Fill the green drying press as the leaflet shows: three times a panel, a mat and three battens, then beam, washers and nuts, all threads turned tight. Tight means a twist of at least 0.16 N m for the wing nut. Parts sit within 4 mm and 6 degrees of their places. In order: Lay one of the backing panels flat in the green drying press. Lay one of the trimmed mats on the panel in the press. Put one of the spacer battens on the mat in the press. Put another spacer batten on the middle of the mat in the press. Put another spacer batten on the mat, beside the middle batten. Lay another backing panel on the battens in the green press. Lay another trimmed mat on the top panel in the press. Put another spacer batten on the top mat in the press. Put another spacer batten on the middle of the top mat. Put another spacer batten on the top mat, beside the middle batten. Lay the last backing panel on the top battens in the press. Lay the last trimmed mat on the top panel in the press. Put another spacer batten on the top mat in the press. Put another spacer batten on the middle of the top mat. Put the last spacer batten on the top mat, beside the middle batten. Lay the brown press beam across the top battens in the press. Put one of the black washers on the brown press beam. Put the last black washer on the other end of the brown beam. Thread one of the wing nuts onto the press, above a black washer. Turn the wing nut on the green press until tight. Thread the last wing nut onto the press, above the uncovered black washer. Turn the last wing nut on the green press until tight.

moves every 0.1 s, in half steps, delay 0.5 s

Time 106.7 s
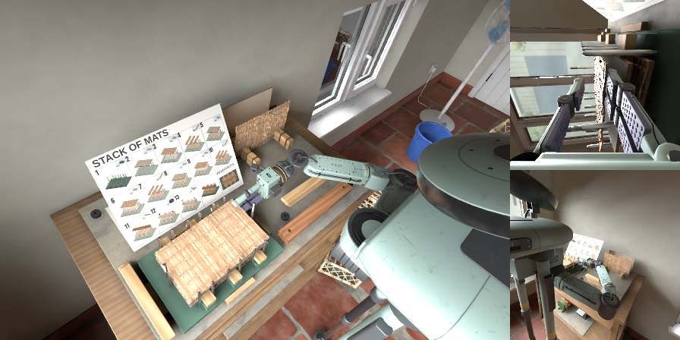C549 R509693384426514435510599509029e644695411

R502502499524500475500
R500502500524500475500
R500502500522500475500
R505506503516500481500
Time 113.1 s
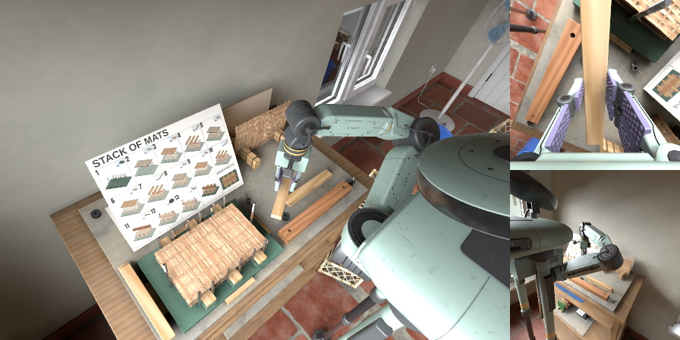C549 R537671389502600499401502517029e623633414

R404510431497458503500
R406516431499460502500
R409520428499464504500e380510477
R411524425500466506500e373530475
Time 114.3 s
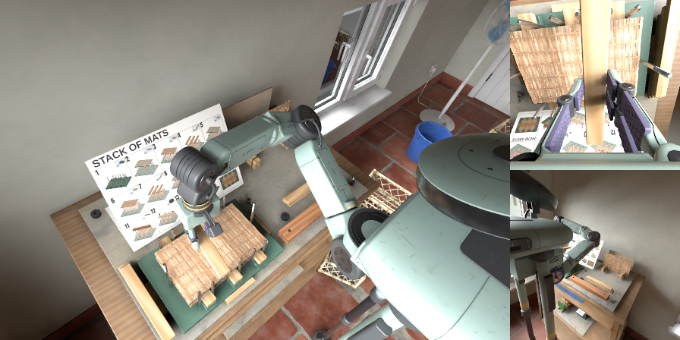C549 R482675343502600499422501438029e541636408

hold
hold
R500510500
R500522500
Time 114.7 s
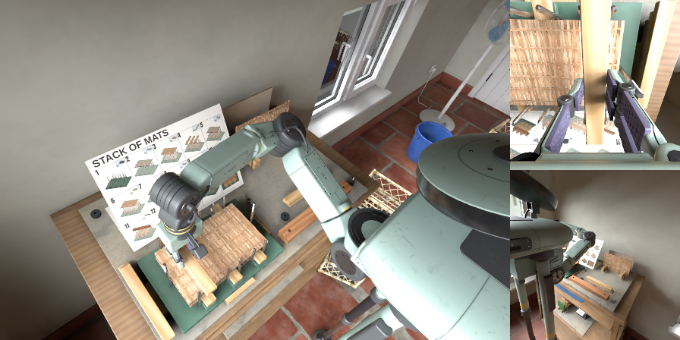C549 R476682338500600500426500433029e534639405

R500528500
R499530502
R500538500
R500544500
R500536500
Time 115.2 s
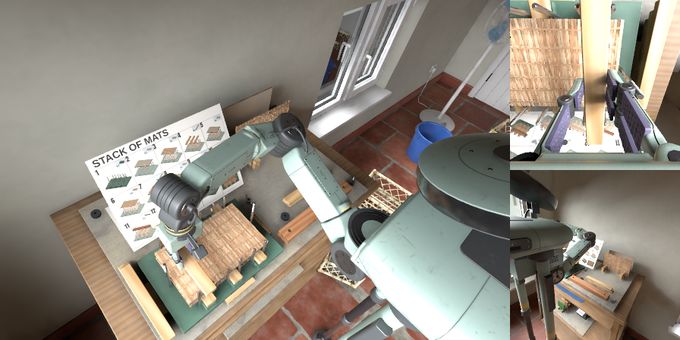C549 R477684338500600500426500433029e534640406

R500522500
R500512500
R500504500
hold
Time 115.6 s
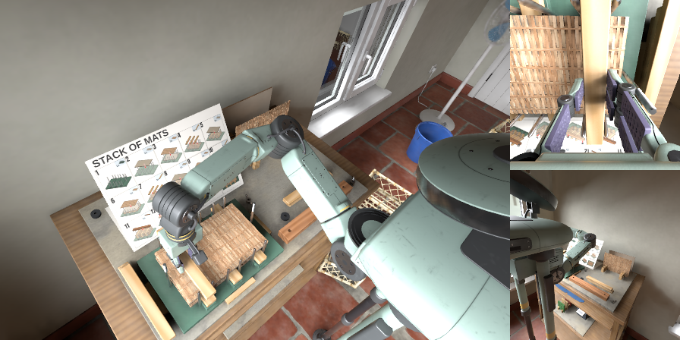C549 R477691338500600500426500433029e534643407

hold
R500500500500500500513
hold
hold
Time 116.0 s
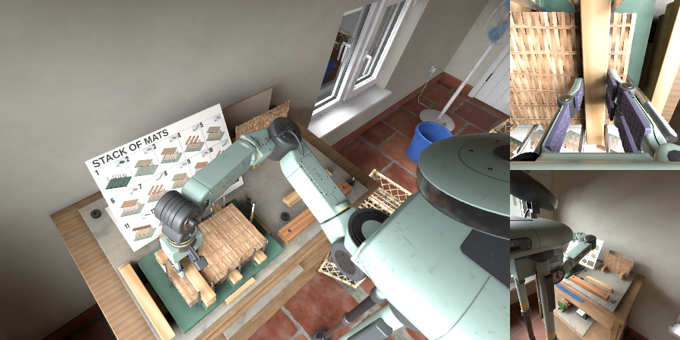C549 R476696338500600500426500433029e533645408

hold
hold
hold
R500486500
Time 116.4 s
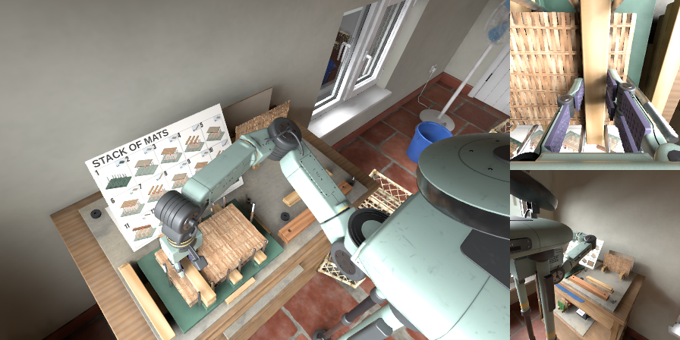C549 R476696338500600500426500433037e534645408

R500462500
R501442502
R502432501
R509440518502502499508
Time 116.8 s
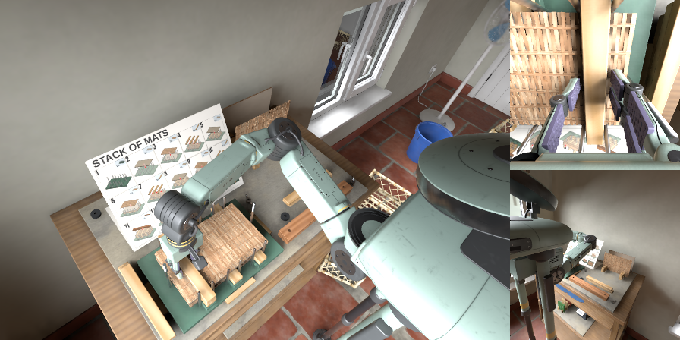C549 R476696338500600500426500433042e534645408

R521456544502506499500
R534476571500512500500
R547490593501516502500
R556498603502520501500
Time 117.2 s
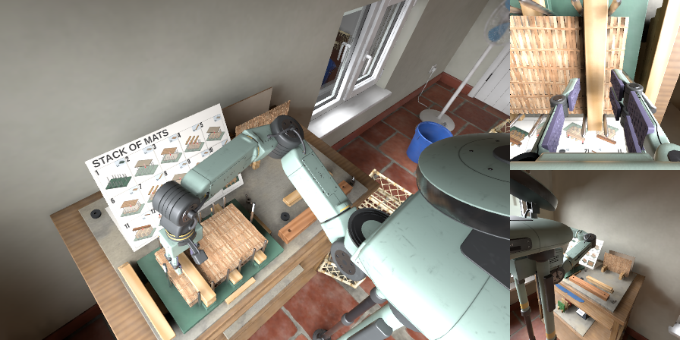C549 R477685339500600500426500433042e535640406

R559502600504524499500
R563502599504528499500
R568504595504532499500
R573504590504536499500e608500524
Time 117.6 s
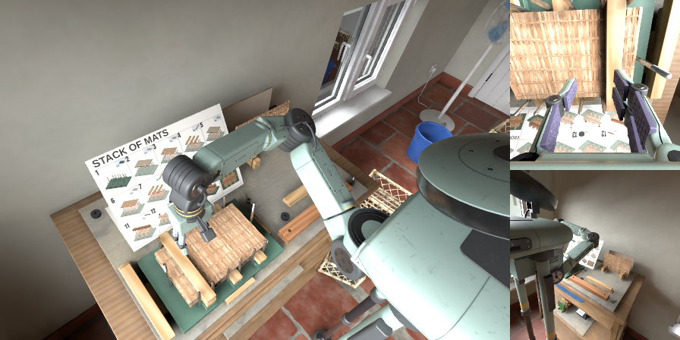C549 R484678353499600500421499439050e547639414

R578504588506542498500e613498516
R583506581506546498500
R587514573504548499500
R592520568501548498500
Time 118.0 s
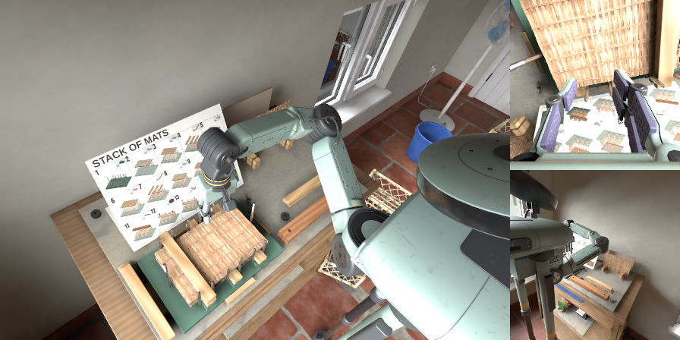C549 R499679377499600503408500460050e568641424

R596528563499550496500
R596534554499550496500
R597538550498550499500e623500457
R598538545498548499500e625490442
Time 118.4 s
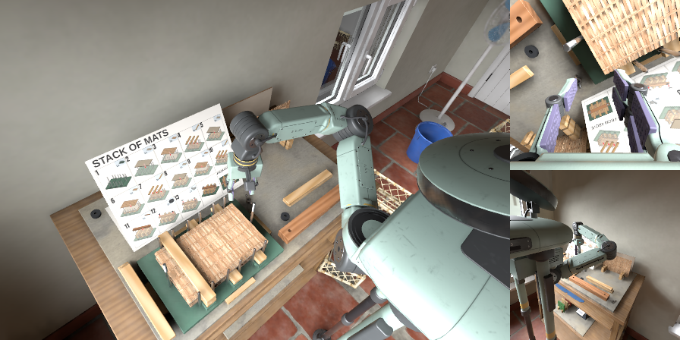C549 R518681394500600506400501494050e594643426

R600536545498548499500e615510443
R600534547496550501500e609532443
R603532550497550503500e606518425
R594530547499544502500e593498416
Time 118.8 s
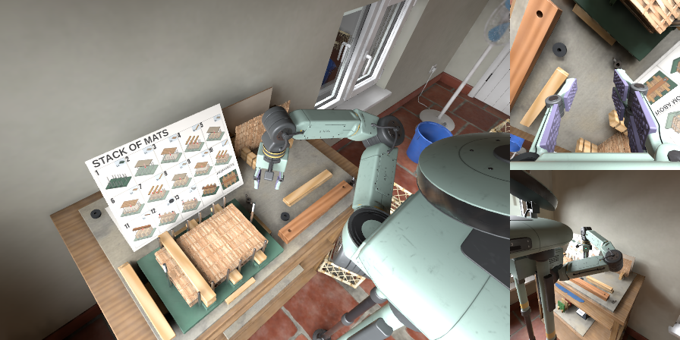C549 R539689406503600503405502531050e620646422

R582530540501536504500e573510428
R563534532501528504500e554522448
R534534518501516502500
R515526508
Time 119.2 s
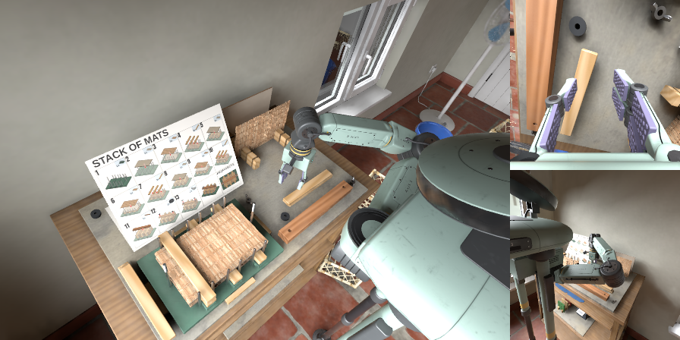C549 R558695415503600500420502560050e645650407

R503510503502502499500
hold
hold
hold
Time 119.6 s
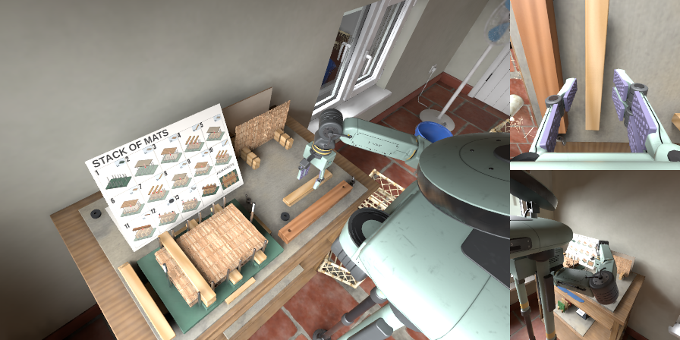C549 R572703422500600499435500576050e657654396

R499514498
R499528498
R498530501
R498522501500500500460
R499514498500500500460
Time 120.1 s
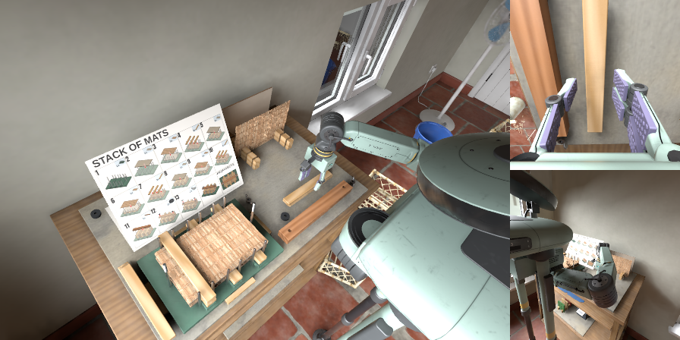C549 R572704422500600500435500576050e658654395

R500504500500500500460
R500500500500500500460
R500500500500500500462
hold
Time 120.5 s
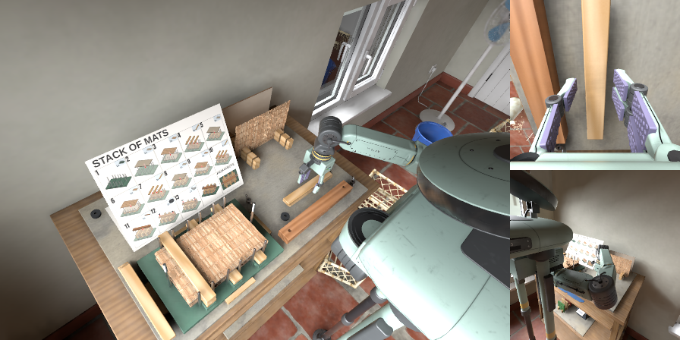C549 R572709422500600500435500576050e658657396

hold
hold
hold
hold
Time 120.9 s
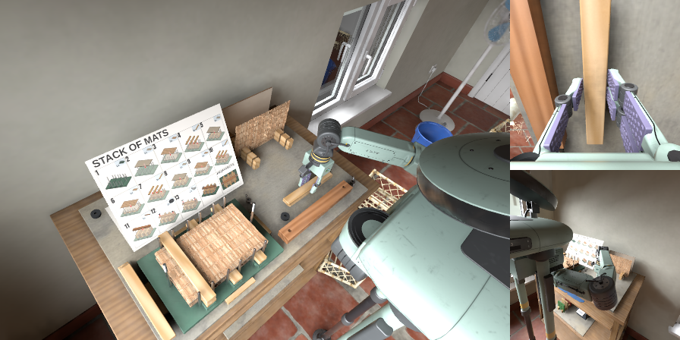C549 R572710422500600500435500576030e658657396

R500496500
R500472500
R495448497500496500500
R478436481498486501500
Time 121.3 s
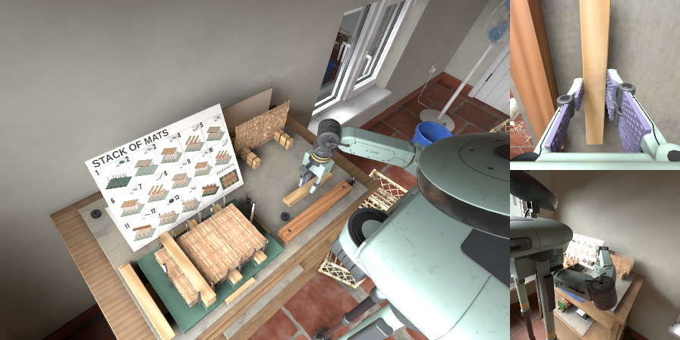C549 R572710422500600500435500576029e658657396

R458438462498474499500
R437442445498464499500
R425442434496456499500
R419436427496452499500
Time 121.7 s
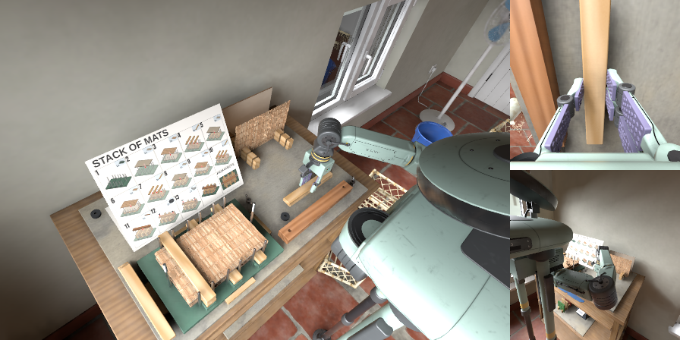C549 R572706422500600500435500576029e658654396

R422434428496454501500e419454545
R422434430496454501500e414454541
R422434430497452503500e404456537
R418438429499448502500e397456533
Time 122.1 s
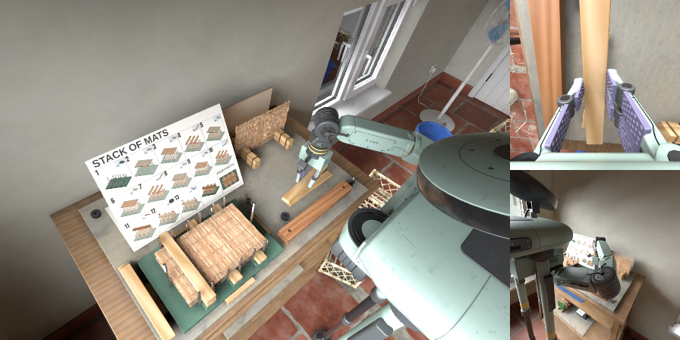C549 R559691410501600499417502556029e647647404

R415442426501446502500e385456528
R410456423501444502500e375462522
R406472424501442502500e368474518
R404490423501442502500e351502525
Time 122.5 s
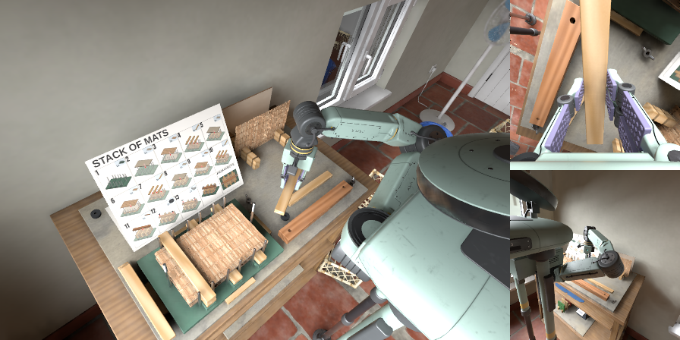C549 R545678397502600498404502529029e628636413

R406508422501446504500e340528524
R406526422501450504500e344538512
R409540426501454502500
R419550433499462502500
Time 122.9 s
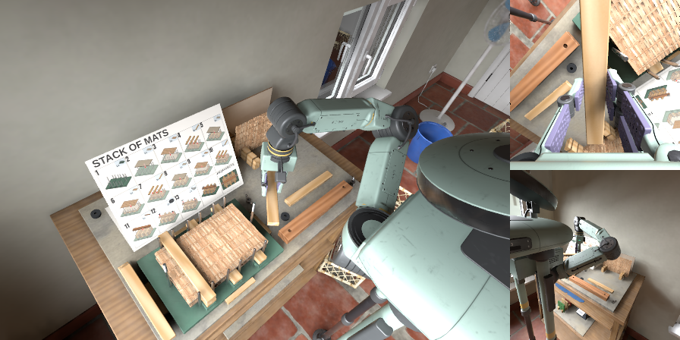C549 R526667381502600499401502488029e601628418

R433556444499468502500
R455552465499480502500
R477540486499492502500
R493524496499496502500
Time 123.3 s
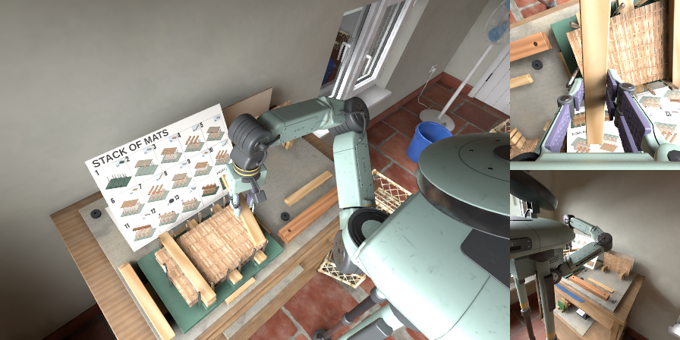C549 R506670364501600500413501450029e568633420

hold
hold
hold
R499510502500502500500
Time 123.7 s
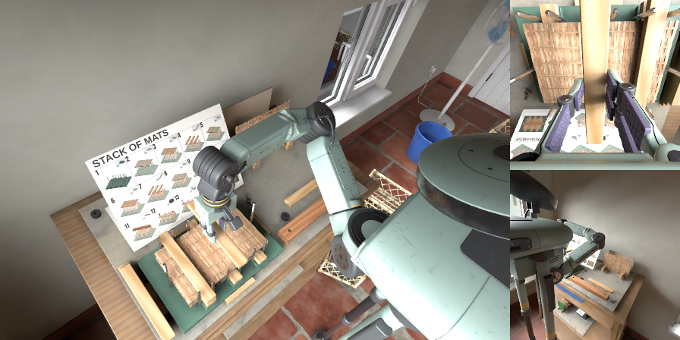C549 R494680353501600500425501434029e554637417

R499522502
R500528500
R500530500
R500536500
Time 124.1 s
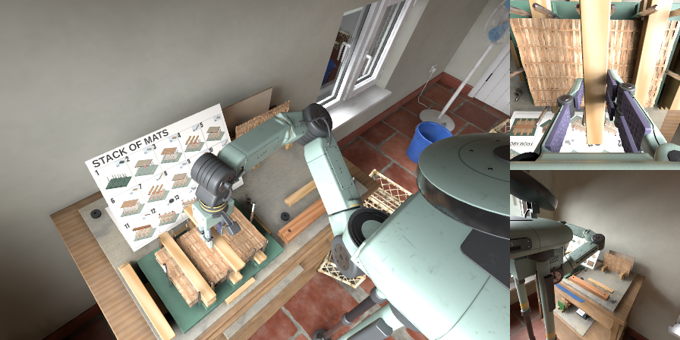C549 R493682353500600500426500433029e554638417

R500542500
R501538502
R500524500
R500510500
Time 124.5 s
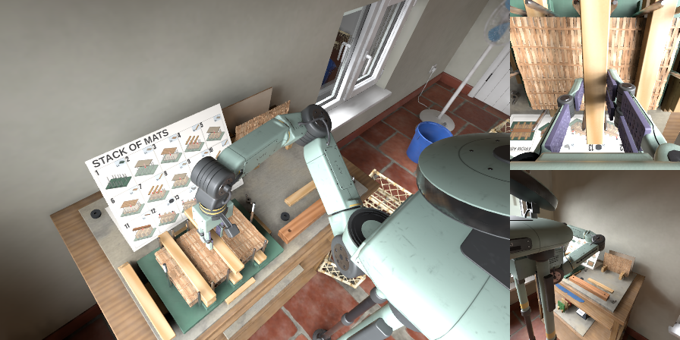C549 R493687353500600500425500433029e554640418

hold
hold
R500500500500500500513
hold
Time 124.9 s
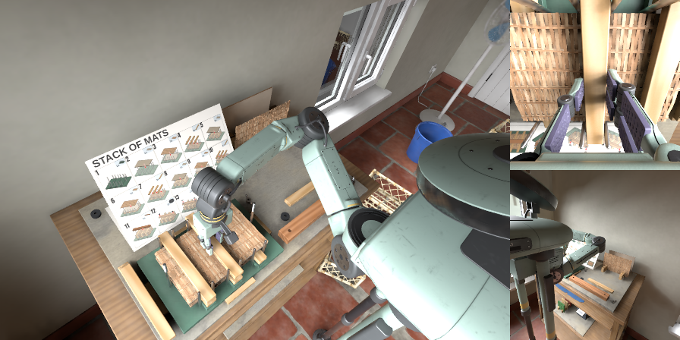C549 R493695353500600500425500434029e554643420

hold
hold
hold
hold
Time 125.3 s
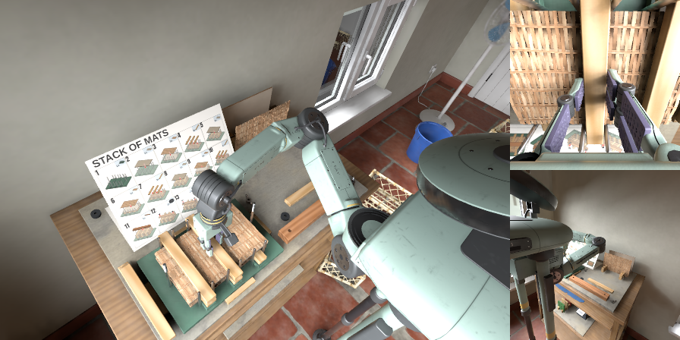C549 R493696353500600500425500433029e554643420

R500486500
R500460500
R501436502
R503422503500502500500
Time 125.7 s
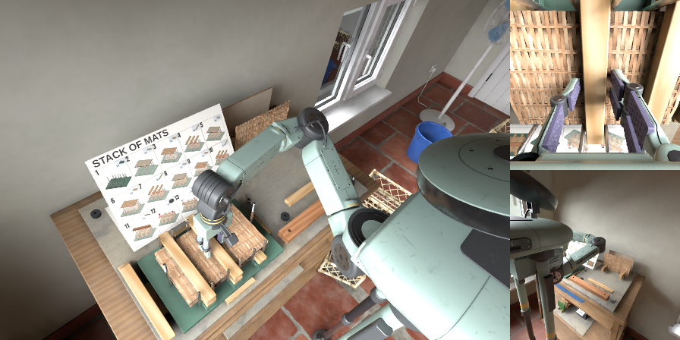C549 R493696353500600500425500434042e554643420

R516422520502510499508
R537430544505522496500
R556440567507534496500
R567456583507544496500e601470511
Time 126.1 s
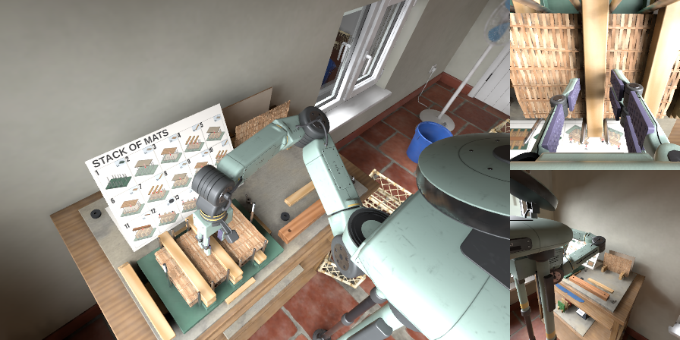C549 R493688354500600500425500433042e554641419

R575472591510554497500e613478510
R580486594510560497500e616488507
R581502592508560498500e615498503
R582520587508560498500
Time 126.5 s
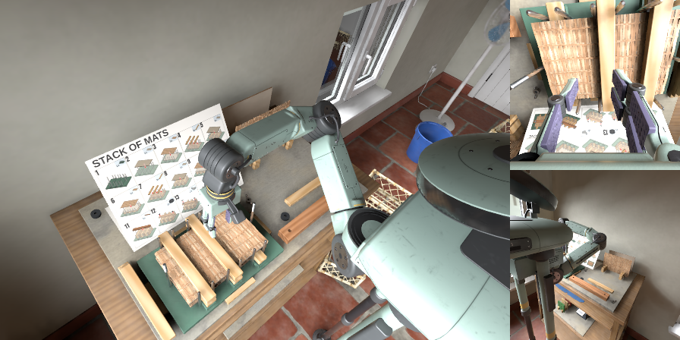C549 R500673362501600503416502445050e565634419

R587534582508558498500
R589544573506552498500
R587552567506548498500
R587558561506546498500
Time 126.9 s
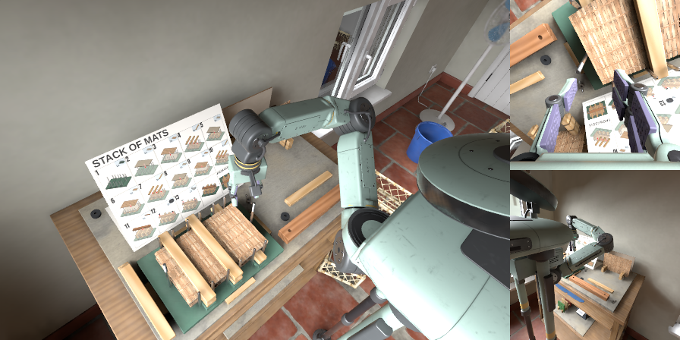C549 R517669382504600507401505484050e590631421

R589560558506544498500e604532469
R589560558506544498500
R589558558508542498500
R589556558508542500500e592520441
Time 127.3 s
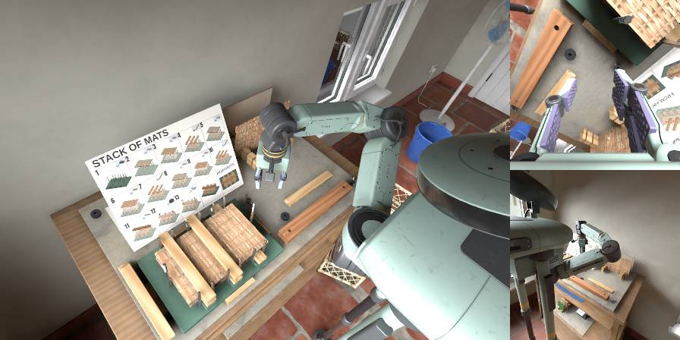C549 R535678398508599509403506525050e614637420

R583554554508540500500e583498431
R575554548508534500500e566504440
R558552538508524500500
R534544524504514501500
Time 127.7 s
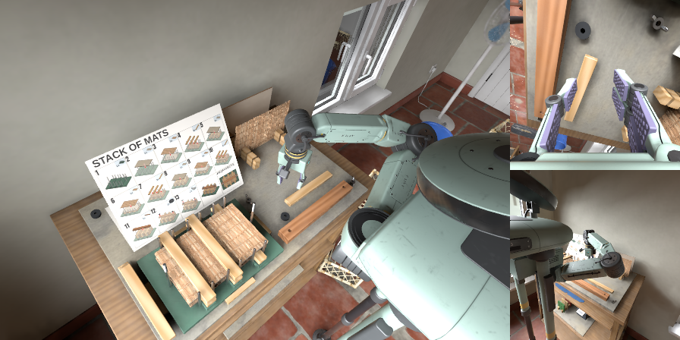C549 R555691411512599510417504555050e637645412

R513526511502506499500
R503512503
hold
hold
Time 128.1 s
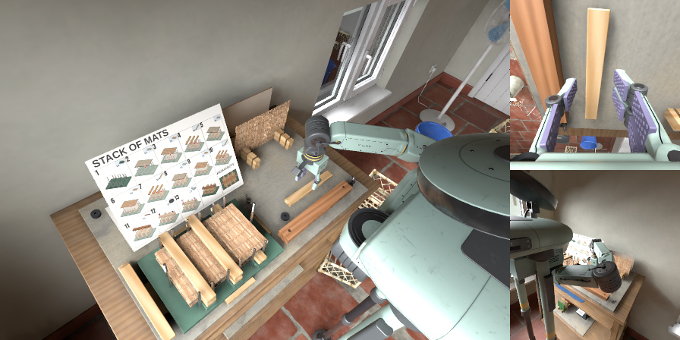C549 R571703421514598512433501575050e652648400

hold
R502514501
R504528505
R505528505
